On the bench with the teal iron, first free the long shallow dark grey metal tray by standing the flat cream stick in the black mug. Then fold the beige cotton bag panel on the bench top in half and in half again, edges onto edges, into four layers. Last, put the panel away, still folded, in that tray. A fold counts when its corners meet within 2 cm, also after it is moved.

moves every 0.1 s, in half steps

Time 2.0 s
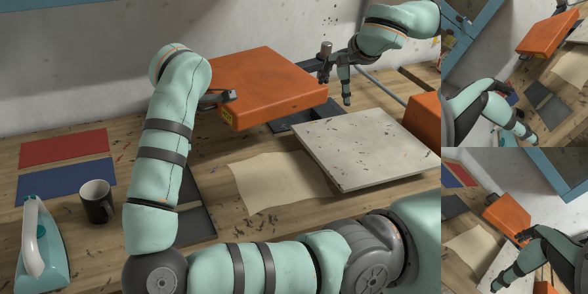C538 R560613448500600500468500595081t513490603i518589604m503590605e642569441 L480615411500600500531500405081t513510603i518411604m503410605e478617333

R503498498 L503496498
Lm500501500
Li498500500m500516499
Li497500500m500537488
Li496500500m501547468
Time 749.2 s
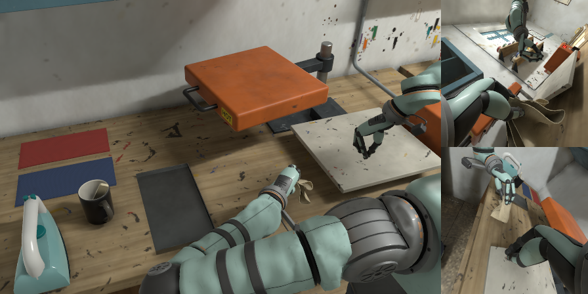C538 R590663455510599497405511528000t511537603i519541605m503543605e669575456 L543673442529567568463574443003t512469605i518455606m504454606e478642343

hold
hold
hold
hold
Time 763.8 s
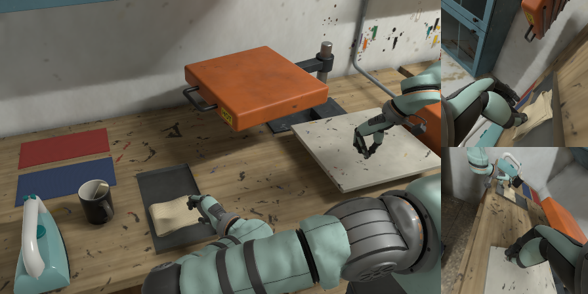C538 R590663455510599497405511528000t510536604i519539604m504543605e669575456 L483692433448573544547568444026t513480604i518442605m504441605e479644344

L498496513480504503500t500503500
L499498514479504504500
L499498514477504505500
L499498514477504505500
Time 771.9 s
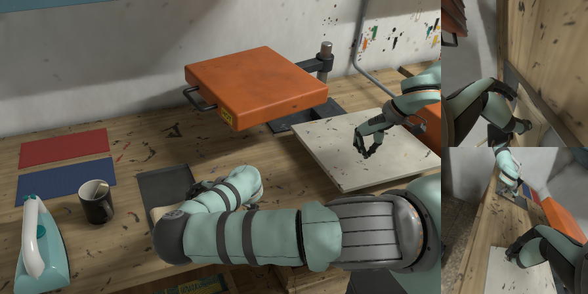C538 R590663455510599497405511528000t510536603i518540605m503543605e669575456 L480700445438577481532502405052t513493604i517429605m504428605e480641369

L502510499
L499508498
L498504497
L498502497
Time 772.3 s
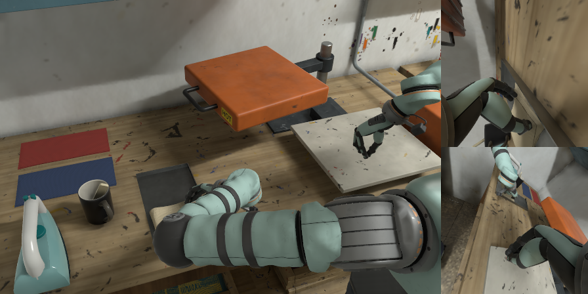C538 R590663455510599497405511528000t510536603i518540605m503543605e669575456 L480702445438577481532502405052t513493604i517429605m504428605e480642369

L499502498
L502502499
L502502499
Li501499500
Lt501501500
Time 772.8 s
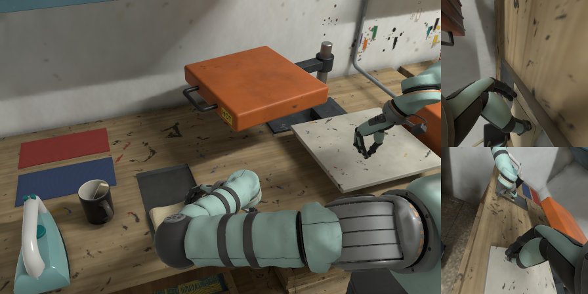C538 R590663455510599497405511528000t510536603i518540605m503543605e669575456 L479703445438577482532503405052t512493604i517429605m504428605e481643369

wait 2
L502500496t501506500i502493500m500495500
Lt501509500i502490500m500494500
L502502496t502510500i502489500
L502502496t502508500i502491500m500497500
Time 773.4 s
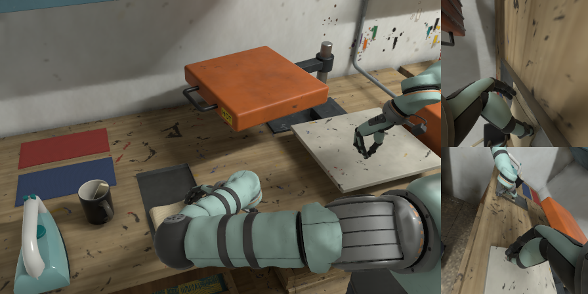C538 R590663455510599497405511528000t510536603i518540605m503543605e669575456 L480703444438576482532503405066t512500604i517422605m504422605e481643369

Lt502506500i502493500
L500502496t502504500
Lt502501500m500501500
Lt500493501i500504500m500502500
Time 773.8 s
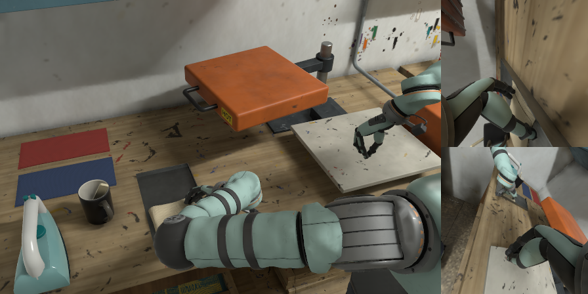C538 R590663455510599497405511528000t510536603i518540605m503543605e669575456 L480703444438577482532503405072t514504604i517417605m504422605e480643369

Lt500488501i500508501m500503500
Lt499498500i501502500m500499500
Lt500501500i501501500m500501500
Lt500497500i501505501m500503500
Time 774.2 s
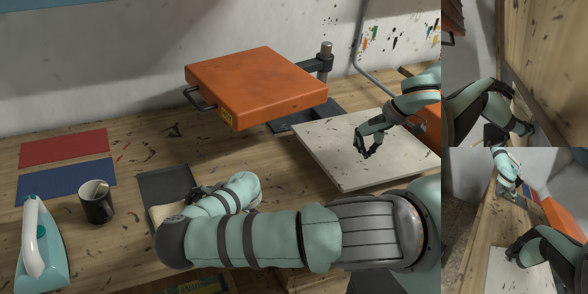C538 R590663455510599497405511528000t510536603i518540605m503543605e669575456 L480704444438577482532503405066t513499605i516419605m504423605e480643369

Lt500494500i501506501m500504500
Lt500493500
Lt500497500m500502500
Lm500502500
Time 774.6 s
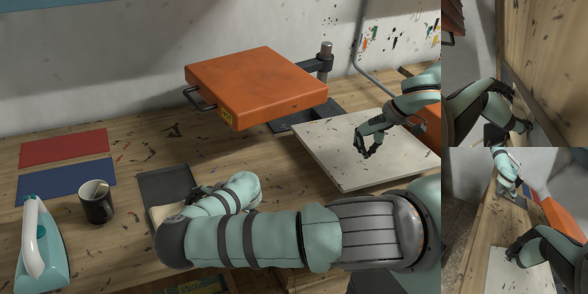C538 R590663455510599497405511528000t510536603i518540605m503543605e669575456 L479703444438577482532503405057t513494605i516421606m504427605e480643369

Li501504500m500502500
Lt500501500
L501498497t500502500i501502500
L502492499
L502486499
L503480501
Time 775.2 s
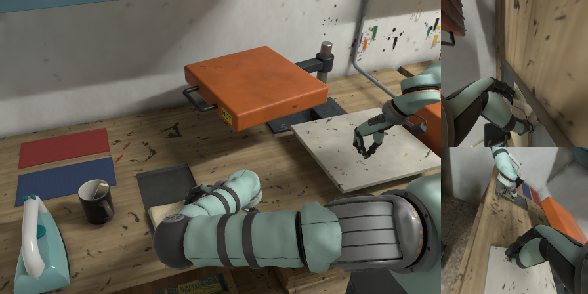C538 R590663455510599497405511528000t510536603i518540605m503543605e669575456 L479703444438577482532503405057t513495605i517423605m504428605e480642369

L503476501
L503474501t500504499i501498500m500493500
L502474499
L501474494i500498500
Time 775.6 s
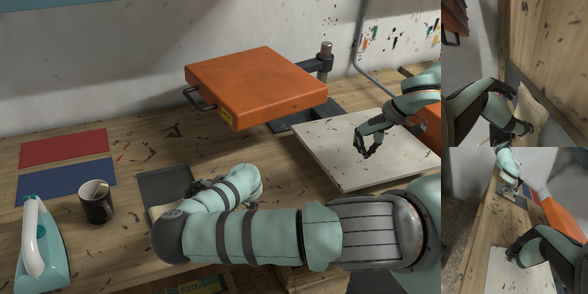C538 R590663455510599497405511528000t510536603i518540605m503543605e669575456 L480698444438577482532503405063t513498604i518422606m504424605e479639369

L501480494t500502500
hold
hold
hold
